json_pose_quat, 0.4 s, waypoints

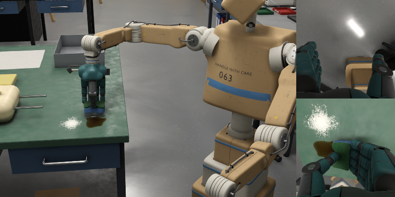R 441 -550 945, 12 7 -99, -70 -70 -13, 34, tips 0 -35 181, 43 25 184, 14 25 184, -14 25 184, -43 25 184. L 661 242 708, 0 0 -100, 0 -100 0, 156, tips 0 97 180, 43 -93 183, 14 -93 183, -14 -93 183, -43 -93 183. Camera 1524 655 1731, -70 -57 -44, -63 78 0
{"right": {"position": [0.441, -0.550, 0.945], "rotation": [0.055, -0.921, 0.382, -0.043], "gripper": 0.034, "thumb": [0.000, -0.035, 0.181], "index": [0.043, 0.025, 0.184], "middle": [0.014, 0.025, 0.184], "ring": [-0.014, 0.025, 0.184], "little": [-0.043, 0.025, 0.184]}, "left": {"position": [0.661, 0.242, 0.708], "rotation": [0.001, -1.000, 0.000, 0.001], "gripper": 0.156, "thumb": [0.000, 0.097, 0.180], "index": [0.043, -0.093, 0.183], "middle": [0.014, -0.093, 0.183], "ring": [-0.014, -0.093, 0.183], "little": [-0.043, -0.093, 0.183]}}

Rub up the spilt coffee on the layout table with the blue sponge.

{"right": {"position": [0.443, -0.550, 0.934], "rotation": [0.055, -0.921, 0.383, -0.044], "gripper": 0.019, "thumb": [0.000, -0.031, 0.180], "index": [0.043, 0.023, 0.183], "middle": [0.014, 0.023, 0.183], "ring": [-0.014, 0.023, 0.183], "little": [-0.043, 0.023, 0.183]}}
